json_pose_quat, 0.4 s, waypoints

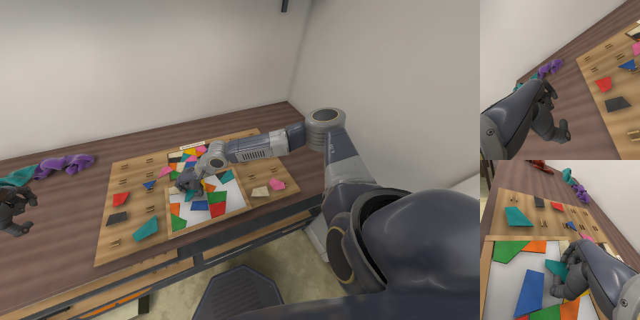R 455 53 860, -16 12 -98, 58 82 1, 17, tips 17 23 107, 17 67 108, 6 44 73, -10 41 64, -21 40 58. L 433 418 1010, 0 0 -100, -98 -19 0, 31, tips 16 -15 107, 16 -78 108, 6 -44 74, -10 -40 66, -21 -39 59. Base. Camera 106 -25 1416, 61 -22 -76, -34 -94 0
{"right": {"position": [0.455, 0.053, 0.860], "rotation": [0.095, -0.301, -0.948, -0.033], "gripper": 0.017, "thumb": [0.017, 0.023, 0.107], "index": [0.017, 0.067, 0.108], "middle": [0.006, 0.044, 0.073], "ring": [-0.010, 0.041, 0.064], "little": [-0.021, 0.040, 0.058]}, "left": {"position": [0.433, 0.418, 1.010], "rotation": [0.000, 0.773, -0.635, -0.001], "gripper": 0.031, "thumb": [0.016, -0.015, 0.107], "index": [0.016, -0.078, 0.108], "middle": [0.006, -0.044, 0.074], "ring": [-0.010, -0.040, 0.066], "little": [-0.021, -0.039, 0.059]}, "base": [0.000, 0.000, 0.000]}

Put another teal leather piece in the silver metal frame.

{"right": {"rotation": [0.095, -0.302, -0.948, -0.030], "gripper": 0.023, "thumb": [0.017, 0.019, 0.107], "index": [0.017, 0.071, 0.108], "ring": [-0.010, 0.040, 0.065], "little": [-0.021, 0.039, 0.059]}, "left": {"position": [0.433, 0.417, 1.011], "rotation": [0.002, 0.769, -0.639, 0.001], "thumb": [0.015, -0.015, 0.107], "index": [0.015, -0.078, 0.108], "middle": [0.006, -0.044, 0.073]}}
